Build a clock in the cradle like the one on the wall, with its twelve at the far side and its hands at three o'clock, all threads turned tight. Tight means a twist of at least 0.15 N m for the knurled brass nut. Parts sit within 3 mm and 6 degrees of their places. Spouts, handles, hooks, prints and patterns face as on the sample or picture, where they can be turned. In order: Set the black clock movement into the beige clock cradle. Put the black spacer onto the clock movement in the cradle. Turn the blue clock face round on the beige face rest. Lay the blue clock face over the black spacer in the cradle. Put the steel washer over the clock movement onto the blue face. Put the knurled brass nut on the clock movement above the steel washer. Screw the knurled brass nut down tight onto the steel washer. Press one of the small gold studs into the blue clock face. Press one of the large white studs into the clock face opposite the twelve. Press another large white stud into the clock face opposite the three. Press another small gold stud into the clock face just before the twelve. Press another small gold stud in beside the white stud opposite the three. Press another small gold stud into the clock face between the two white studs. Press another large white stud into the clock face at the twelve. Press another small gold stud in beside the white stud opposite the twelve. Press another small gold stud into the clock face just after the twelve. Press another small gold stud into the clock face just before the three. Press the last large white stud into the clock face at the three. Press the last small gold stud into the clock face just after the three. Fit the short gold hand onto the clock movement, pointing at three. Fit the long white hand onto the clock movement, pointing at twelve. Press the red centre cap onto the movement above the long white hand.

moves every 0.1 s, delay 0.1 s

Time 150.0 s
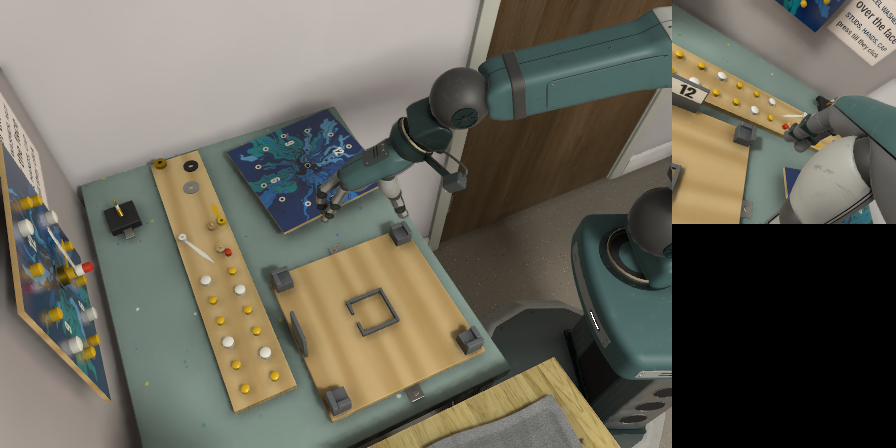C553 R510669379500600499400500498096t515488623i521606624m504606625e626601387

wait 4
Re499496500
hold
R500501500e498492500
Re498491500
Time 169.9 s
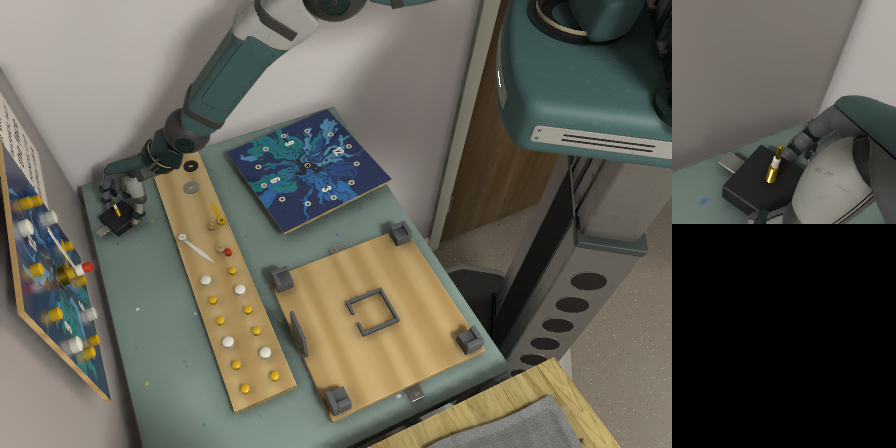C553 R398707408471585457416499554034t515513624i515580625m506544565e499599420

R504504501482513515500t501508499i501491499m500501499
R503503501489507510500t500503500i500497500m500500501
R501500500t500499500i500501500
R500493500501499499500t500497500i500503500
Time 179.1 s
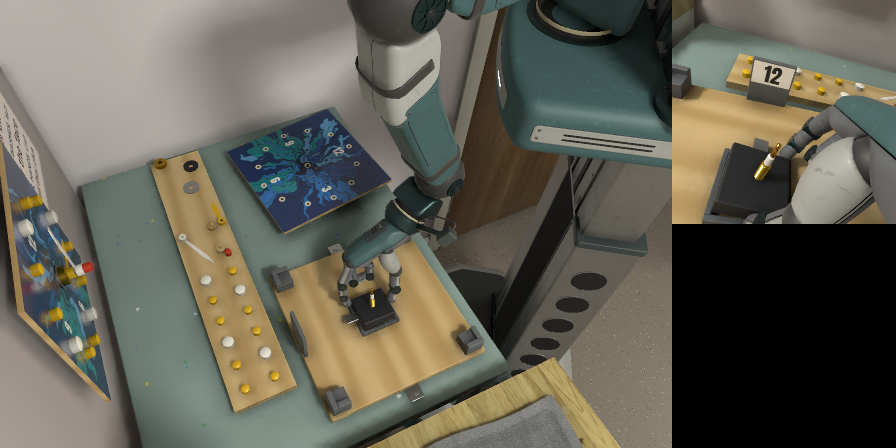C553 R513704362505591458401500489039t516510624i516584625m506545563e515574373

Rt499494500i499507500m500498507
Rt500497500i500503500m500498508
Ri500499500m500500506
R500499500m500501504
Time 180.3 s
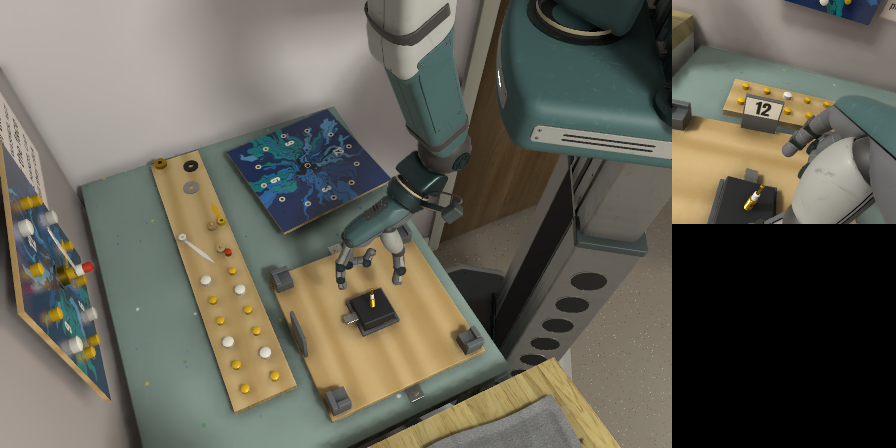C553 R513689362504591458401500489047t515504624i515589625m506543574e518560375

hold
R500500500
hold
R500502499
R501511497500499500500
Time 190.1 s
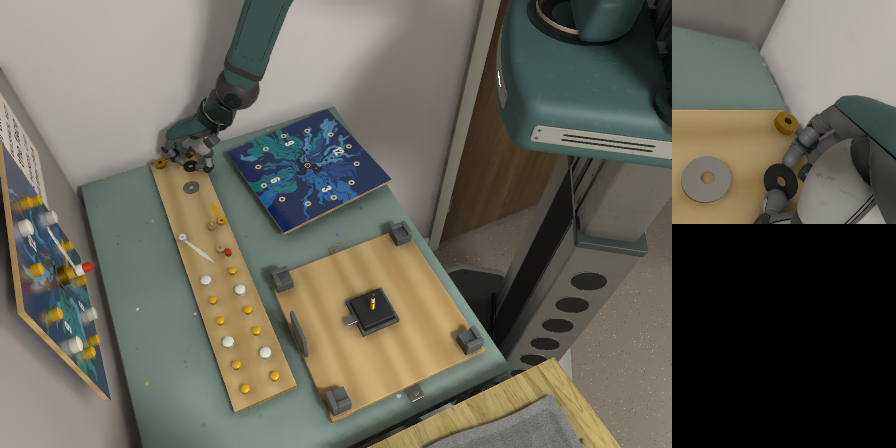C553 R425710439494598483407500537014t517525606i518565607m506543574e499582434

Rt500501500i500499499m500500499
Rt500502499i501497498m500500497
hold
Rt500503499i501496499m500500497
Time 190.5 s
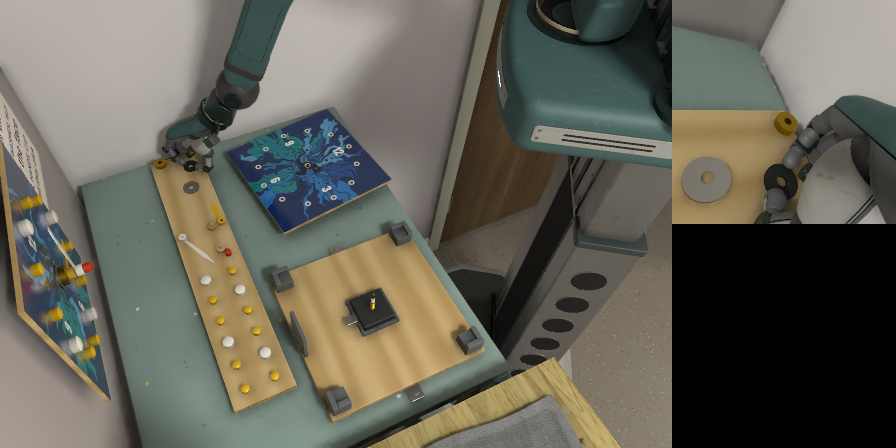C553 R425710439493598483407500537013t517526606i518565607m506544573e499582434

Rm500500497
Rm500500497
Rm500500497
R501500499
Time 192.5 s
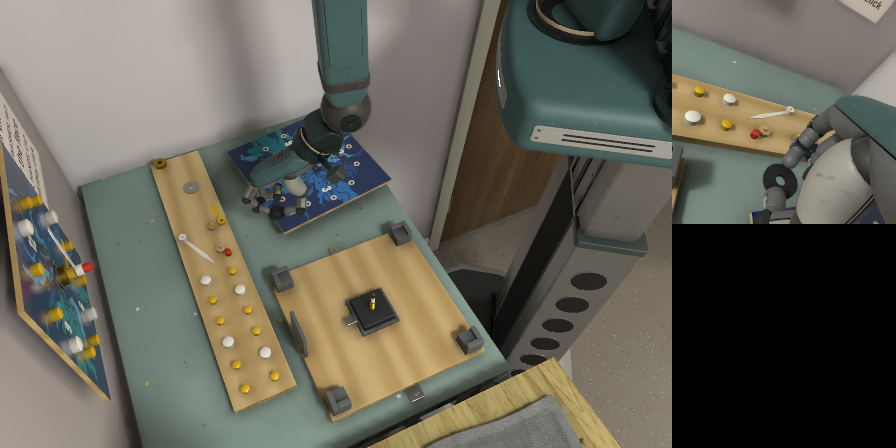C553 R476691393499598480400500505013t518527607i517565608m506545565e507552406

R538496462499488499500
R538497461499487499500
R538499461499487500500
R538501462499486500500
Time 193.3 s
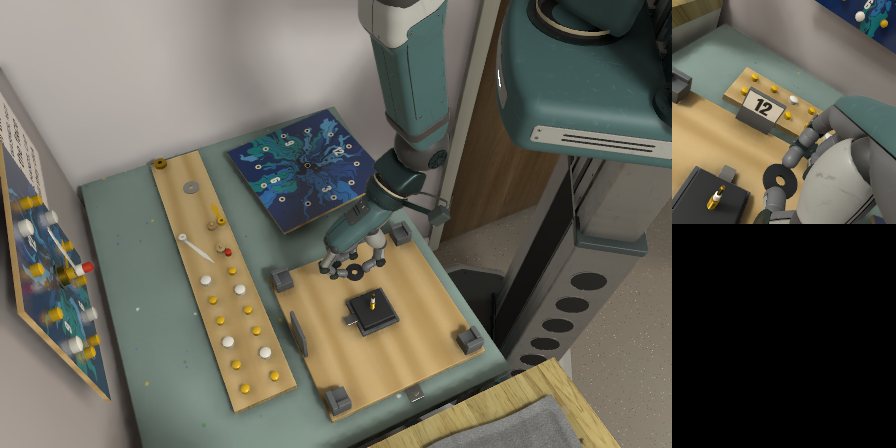C553 R509690362507598480406500467013t518527607i517565608m506545565e519552378

R511506489499496500500t499502498
Rt499501499i501497499m500500501
Rm500500502
hold
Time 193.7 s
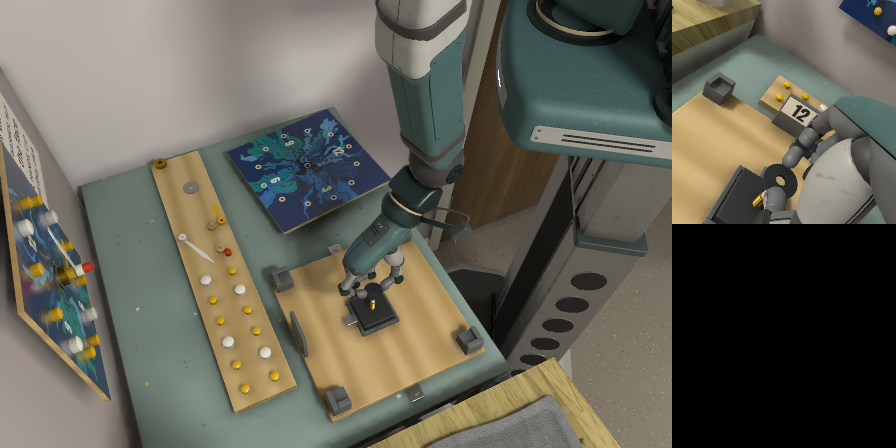C553 R514693357508598480408500460013t518527607i517565608m506545565e522555372

R500501500i500496499m500499502
R500504500
R500508500
R501511500
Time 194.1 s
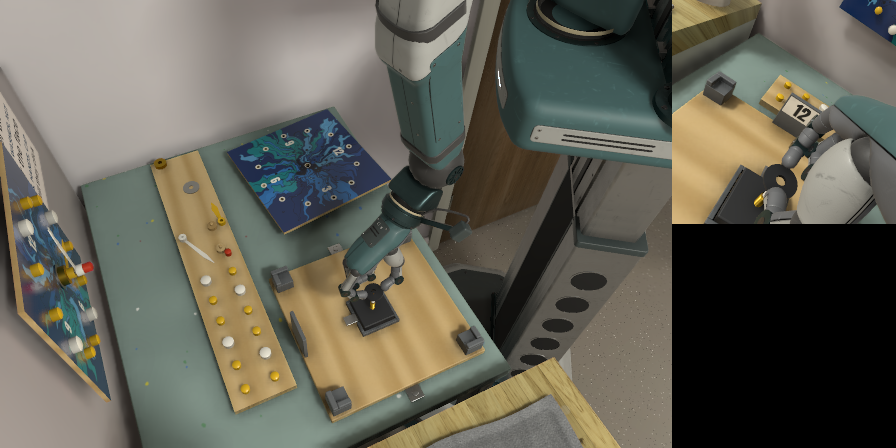C553 R514693357508598480408500460013t517527607i517565609m506544567e522556372

R501513500
R500514500
R500514501
R500513501
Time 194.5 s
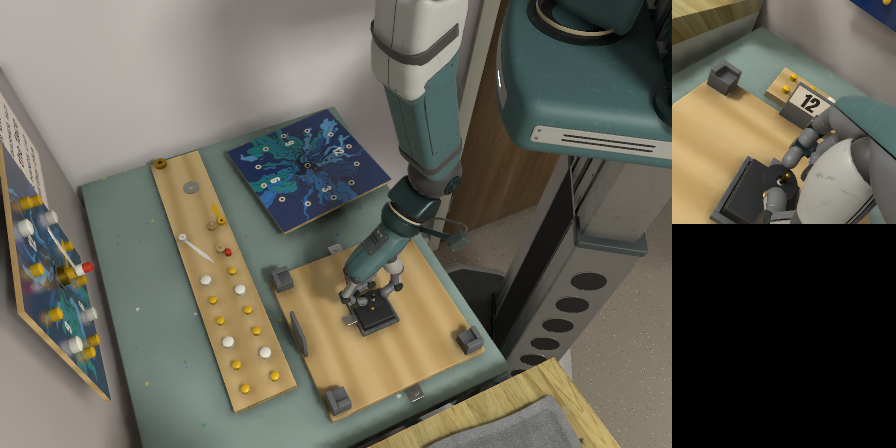C553 R514699357508598480408500460012t517527607i517565609m506544568e520562370

R500512500
R500510500
R500508500i501497499
R500504501t500500499i500499500
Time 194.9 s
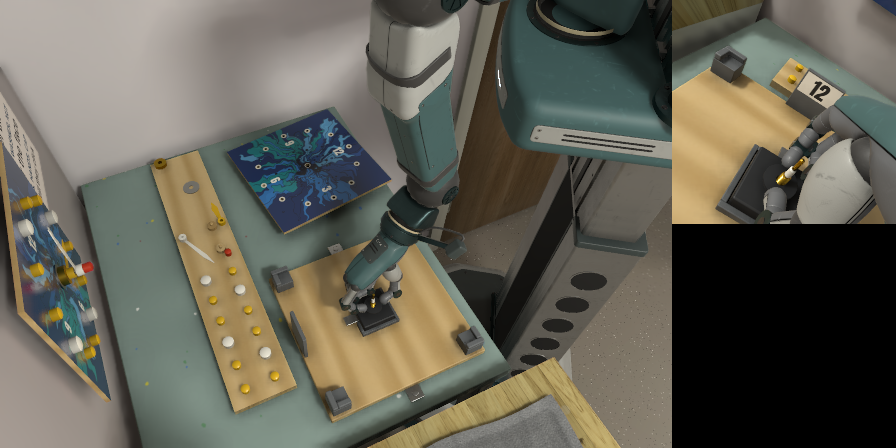C553 R514704357508598480408500460012t517527607i517565609m506544568e519568369

R500501501t500499500i500501500
Rt499496501i499503500
Rt499494501i499506500
Rt499496500i499507499m500500503
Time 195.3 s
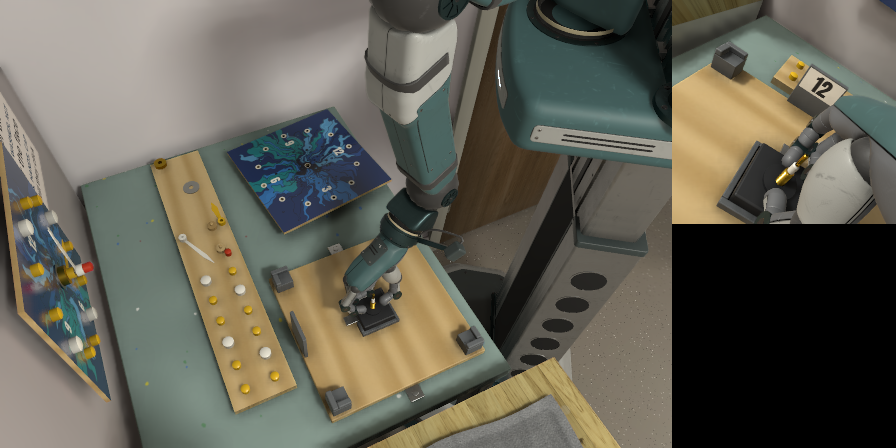C553 R514705357508598480408500460014t517525607i517566609m506544568e519569369

R500500500t500498499m500500505
Ri500502499m500500505
hold
Rm500500502
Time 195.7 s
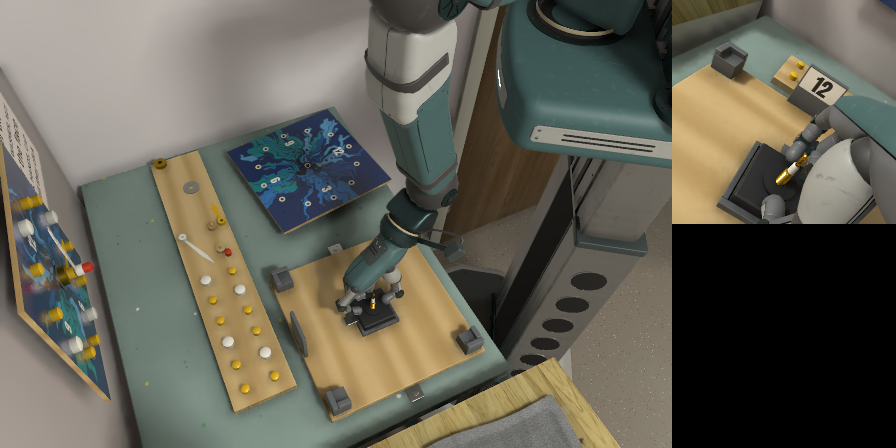C553 R514705357508598480408500460022t516521607i517573608m506543572e519569369

hold
hold
R500488500
R500476500
R500465500
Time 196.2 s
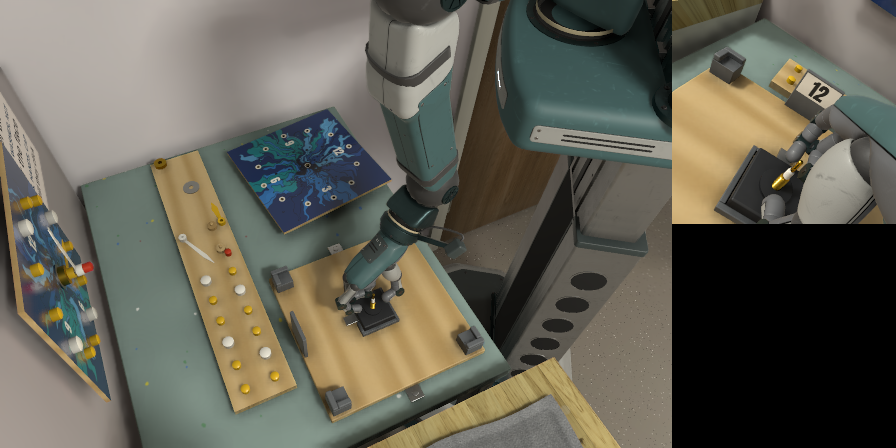C553 R514702357508598480408500460022t517521606i517572608m506543574e519567369

R500460500
R500465500
R501475500
R500487500
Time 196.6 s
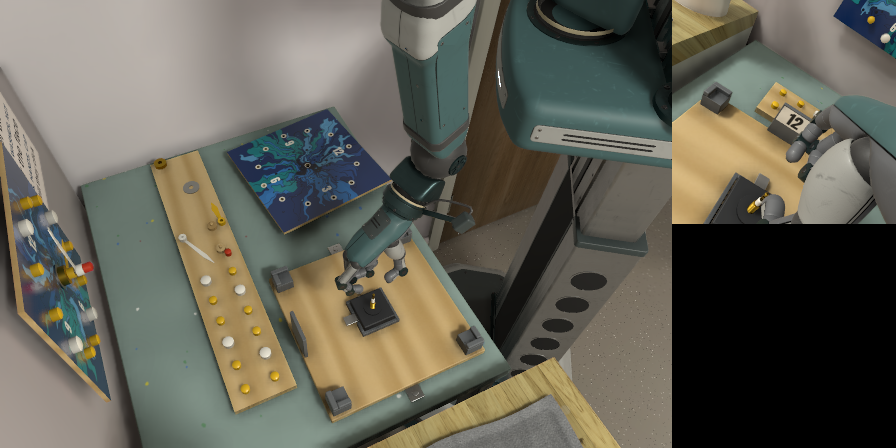C553 R514687357508598480408499460022t517521606i517572608m506543574e524550373

R500496500
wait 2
Rt500500501i500501502
Rt501495508i499508510
Rt501484516i498520516
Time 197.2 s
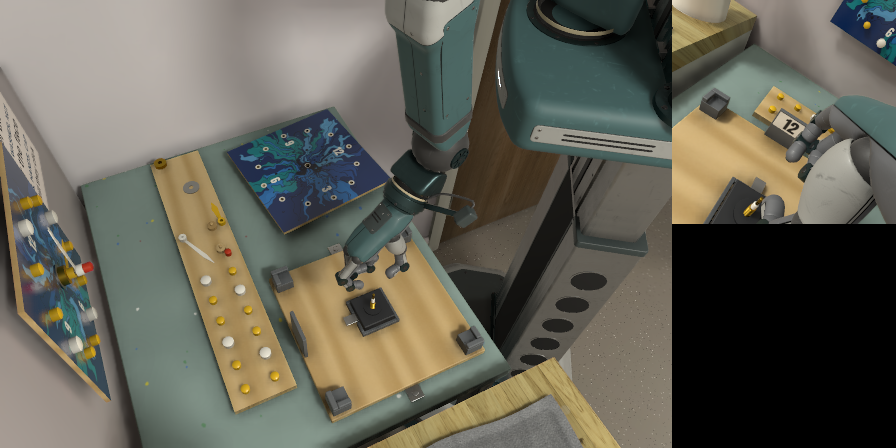C553 R514685357508598480408500460022t517521607i517573609m506543574e525547374

Rt502473515i499526513
Rt498473508i500520506
Rt499483502
Rt497493499i500505499
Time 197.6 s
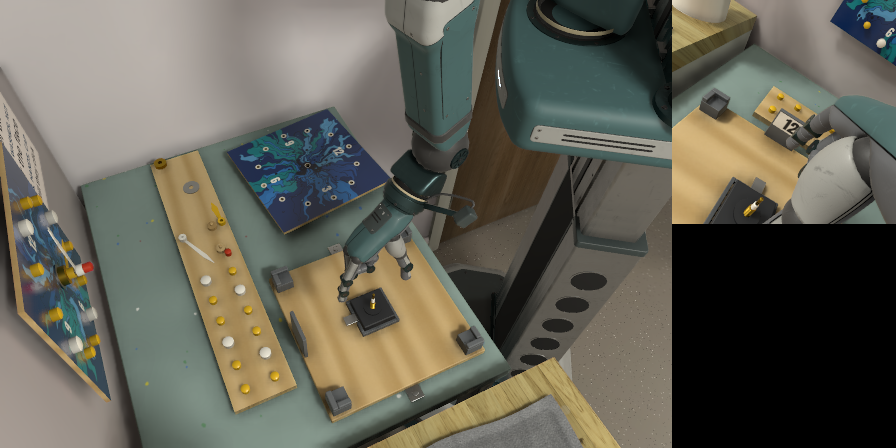C553 R514685357508598480408500460066t517492624i515602625m506543574e525547374

Rt498498499i500503499
hold
Rt500499500 B497500497
B488500490
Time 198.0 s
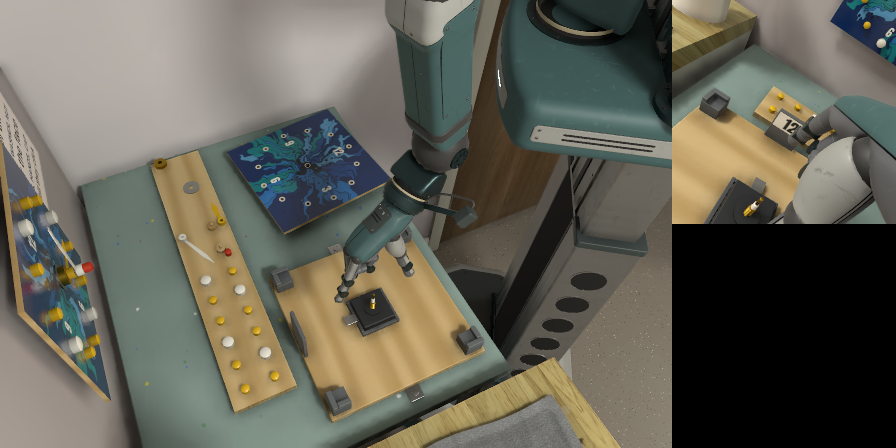C553 R514685357508598480408500460071t515489623i515606624m506543574e525547374

B476500480
B464500475
B455501469
R501499500 B446501459
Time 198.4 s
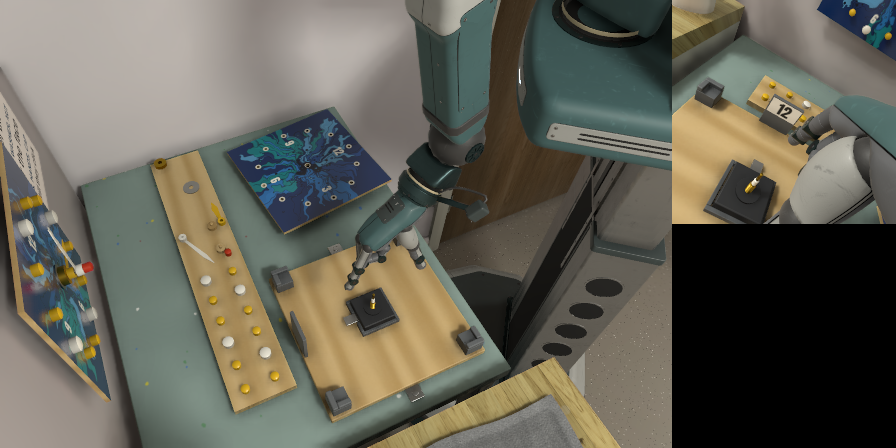C553 R520685362507598479405500468072t515488623i515606624m506543574e531547378

B440501453
B437502448
B436502443
B437502445
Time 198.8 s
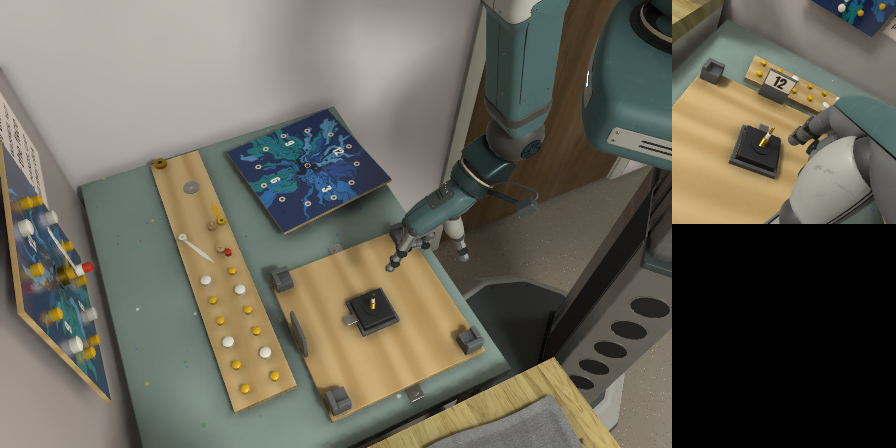C553 R538685368503598479401500484072t515488623i515606624m506543574e550547382

B441501448
B448501452
B456501458
B467500468
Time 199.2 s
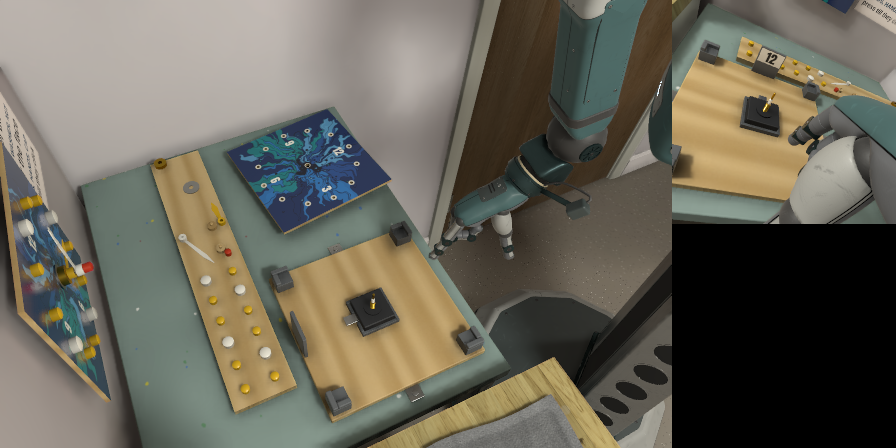C553 R555684371500598478400499500072t515488623i515606624m506543574e569547383

B478500479
B490499489
B504499489
B519499479
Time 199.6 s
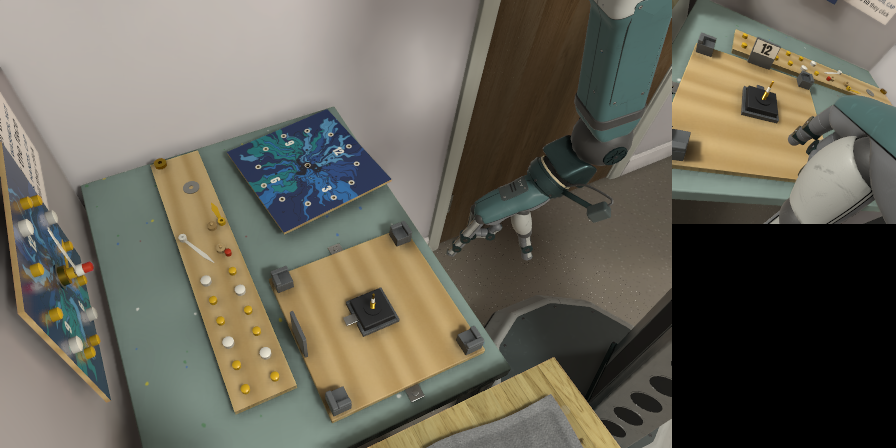C553 R560684372498598479400499505072t515488623i515606624m506543574e577547382

R498501502500500499500 B533498463
B545497450
B554496442
B559496439
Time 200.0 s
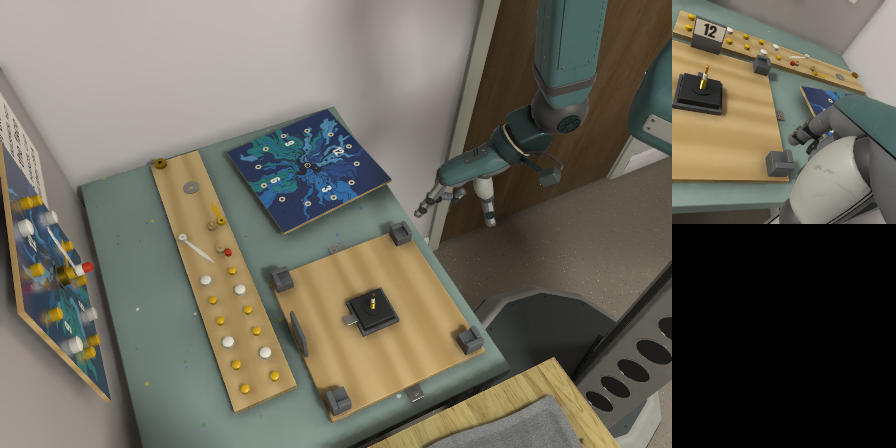C553 R546685394497598479401500516072t515488623i515606624m506543574e567547399

B559496440
B556496443
B548497450
B538498462
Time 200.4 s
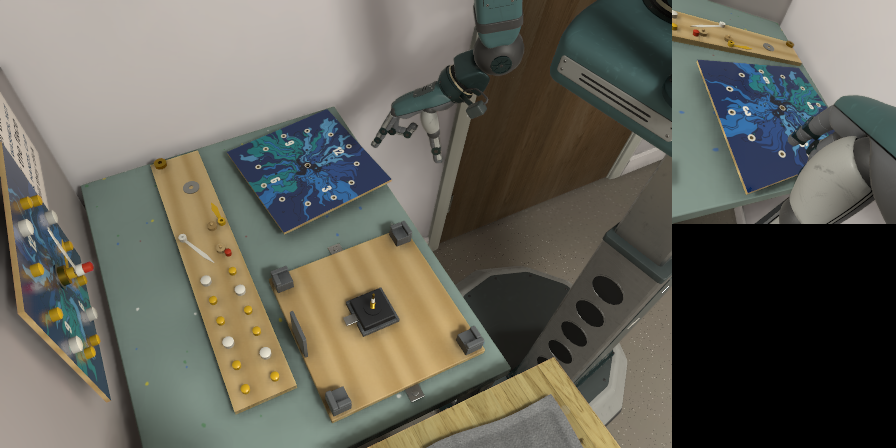C553 R530685432493598480406500534072t515488623i515606624m506543574e551547433

B525498476
hold
R501499498
hold
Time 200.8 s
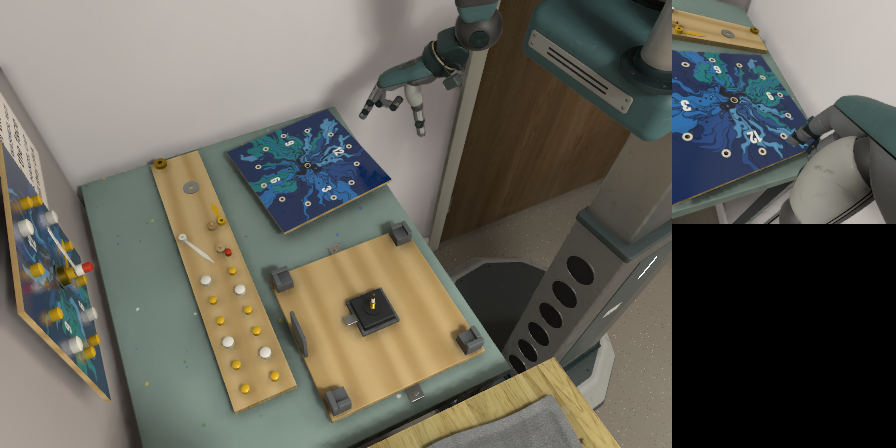C553 R526685446492598480408501539072t515488623i515606624m506543574e546547449

hold
hold
hold
hold
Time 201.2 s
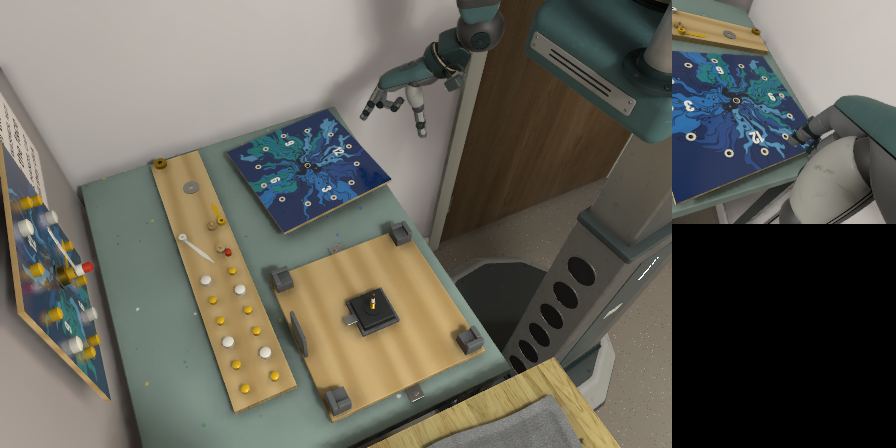C553 R526685445492598480408500539072t515488623i515606624m506543574e546547449

hold
hold
R490496502499501500500 B500500500
R479491502
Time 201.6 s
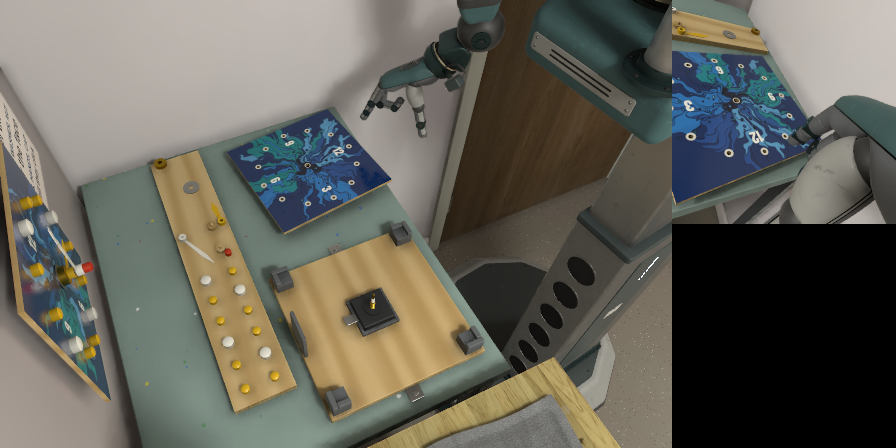C553 R526685445492598480408500540072t515488623i515606624m506543574e546547449

R467492503498502499500
R458496505497503499500
R453501505497503499500
R452504505498503499500
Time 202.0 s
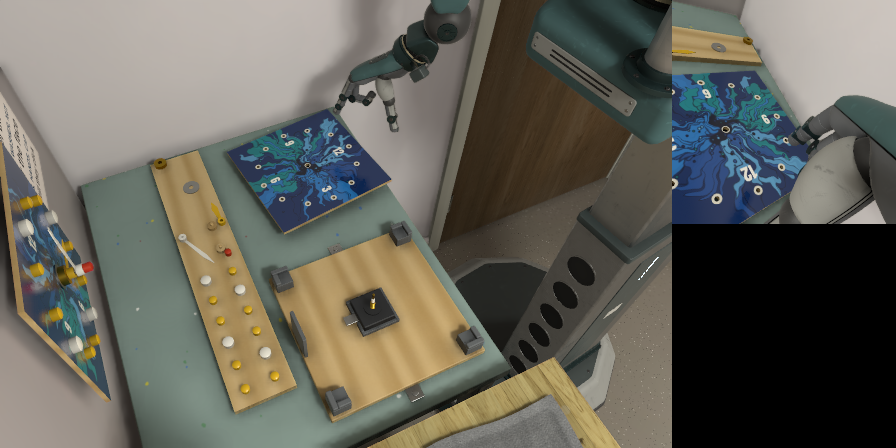C553 R510682446492597477410503543072t515488623i515606624m506543574e548543448

R453507506498503500500
R453510506498503500500
R454513506498503500500
R455515505498503500500
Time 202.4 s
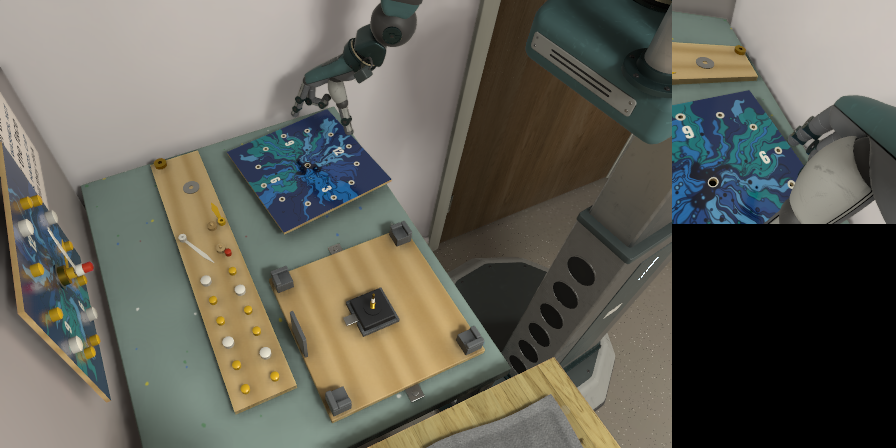C553 R489686448493596474412506546072t515488623i515606624m506543574e545549448

R457519505498503500500
R462521505498503500500
R472520505498502500500
R482517503499501500500
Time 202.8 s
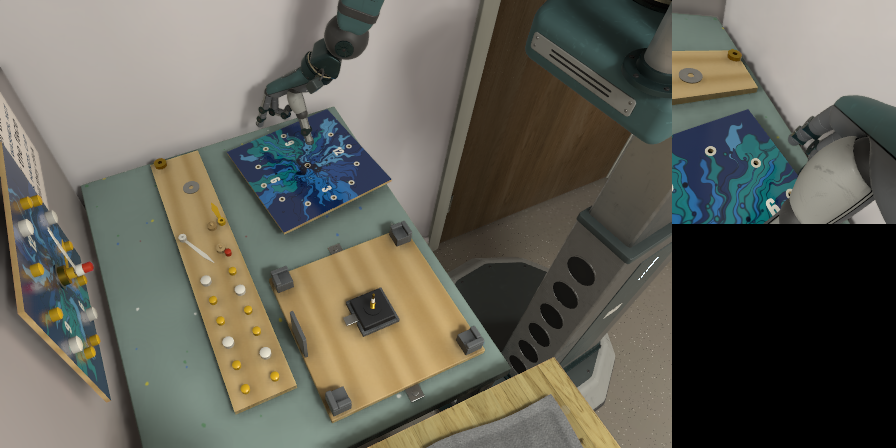C553 R472694449493595471414508550072t515488623i515606624m506543574e540561449

R492509502
hold
hold
R501500501
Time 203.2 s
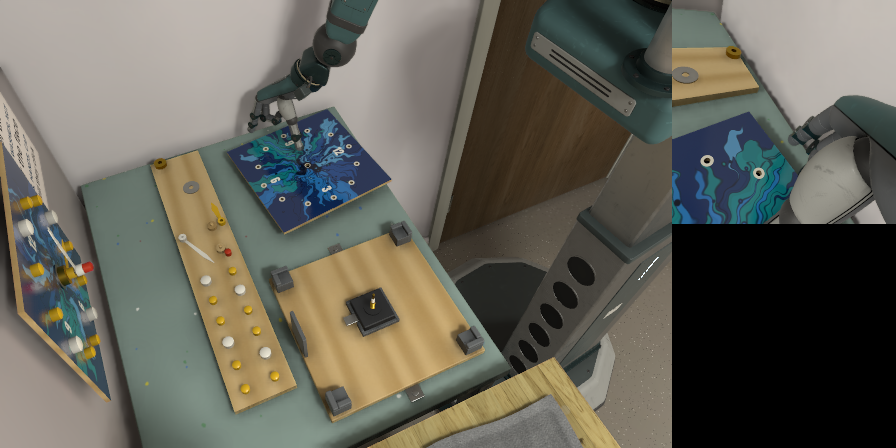C553 R468697450492595471414509550072t515488623i515606624m506543574e538567449

hold
hold
R501505500
R501511500
R500512500
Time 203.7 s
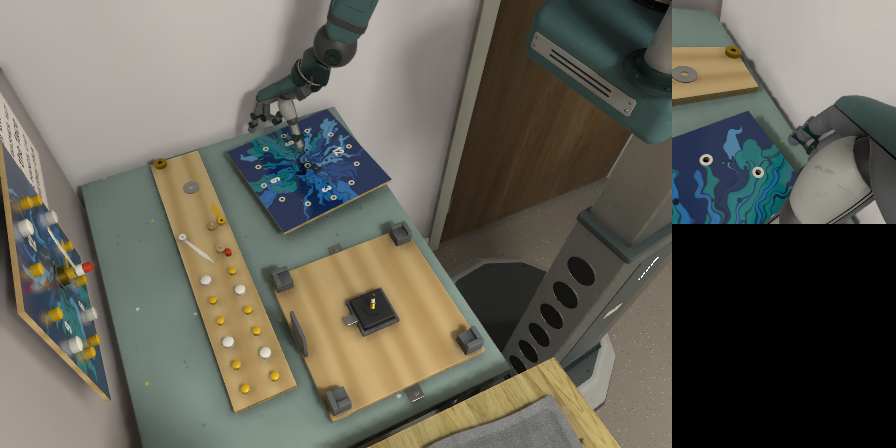C553 R468698450492595471414508550072t515488623i515606624m506543574e538568449

R500510500501499500500
R499507499502497499500
R499505498502496499500
hold
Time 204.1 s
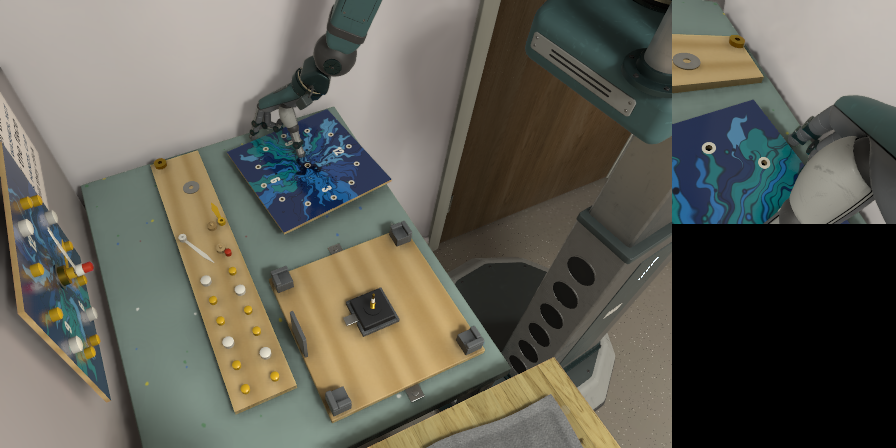C553 R468703450494596472413508549072t515488623i515606624m506543574e537572449

R500501500
hold
hold
R499501497502496500500
R498501494505492499500
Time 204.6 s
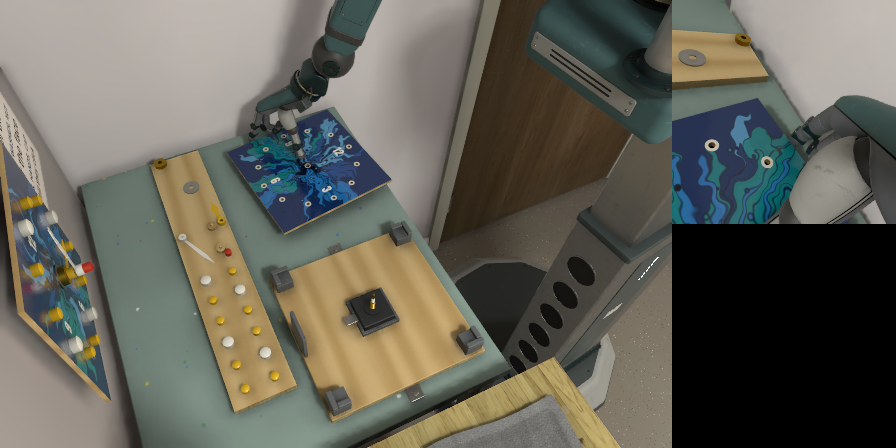C553 R468703449494596473412508547072t516487623i515606624m506543574e537573449

R497501492506489498500t499501500
R496501490507487498500
R497501488508486498500
R498501487508486498500t499503501i501499501
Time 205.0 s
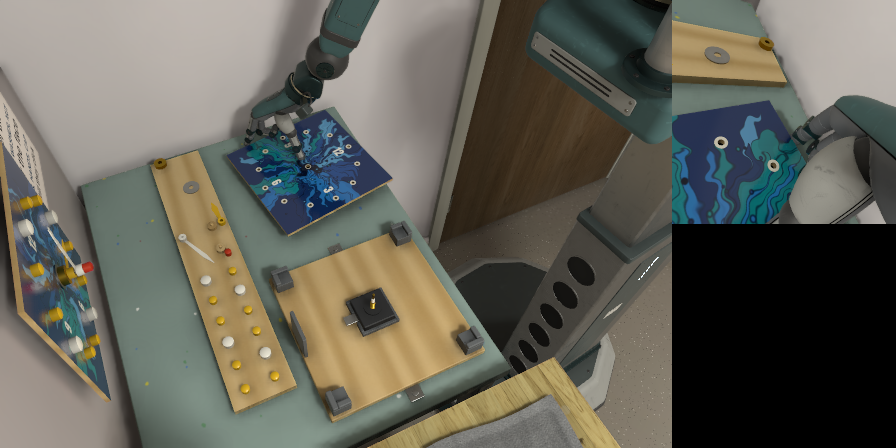C553 R467703446500598480406507534074t516486622i514607623m506543574e537573446

R498501487507486498500
R498501487507486499500
R500501486507486499500t498504501i502498501
R501501487507487500500
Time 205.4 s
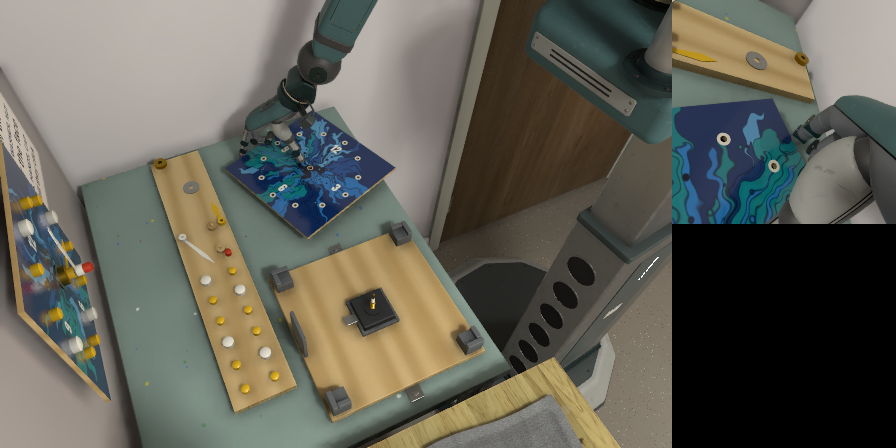C553 R466703442506599492401507515074t516486623i514607623m506543574e537573443

R500501491504492500500
Rt498504501i501497501
Ri501497501
hold
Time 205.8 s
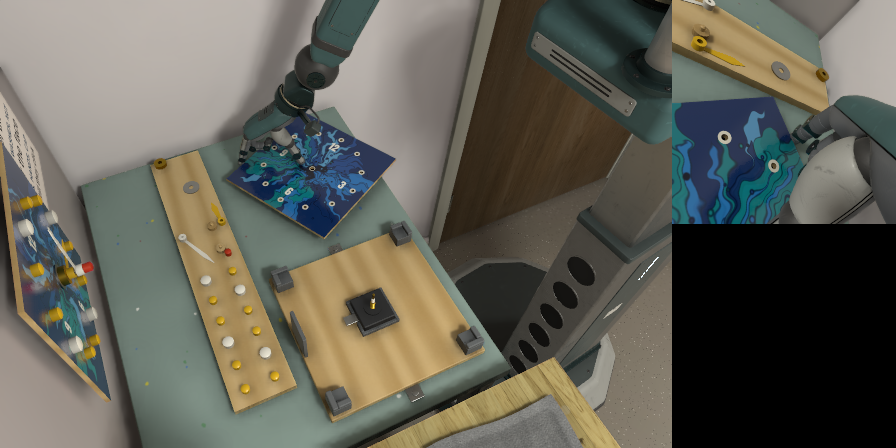C553 R466703439507600499400507504073t515487623i515606623m506543574e537573441

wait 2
Rt499504500
hold
Rt500504500
Rt501504501i501497501
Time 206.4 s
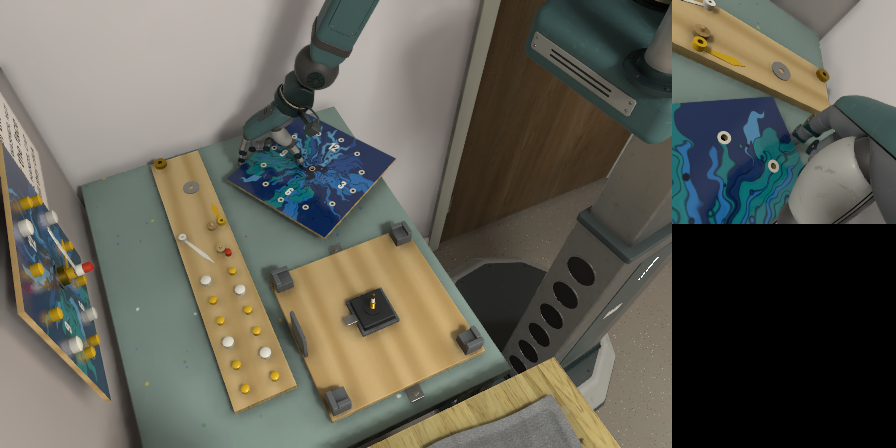C553 R466703439507600499400507503070t514489622i516606624m506543574e537573441

R500501497502496501500
R499501492506489501500t501504501
R500501488508485501500i500497500
R500502485509484501500t500504501i500497501
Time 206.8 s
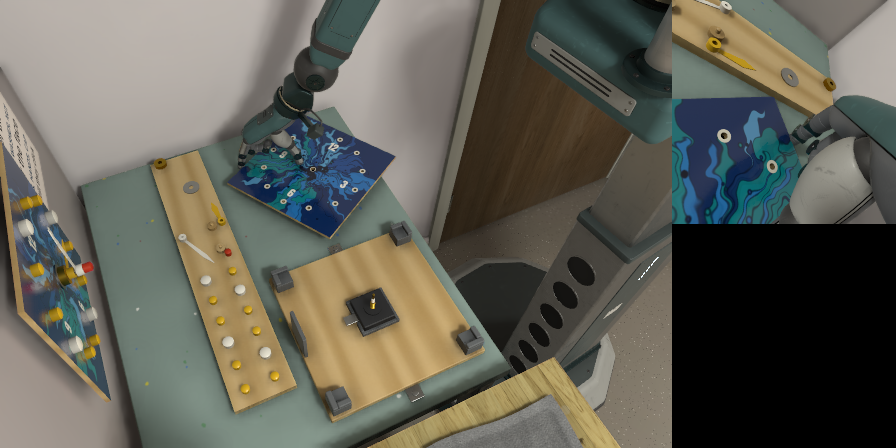C553 R466703437507600505400507494069t516489623i516605624m506543574e537573440

R501502484509483502500i500496501
R502502485509483503500i501495502
R504502485509483503500i501494502
R505502484509483503500i502494502
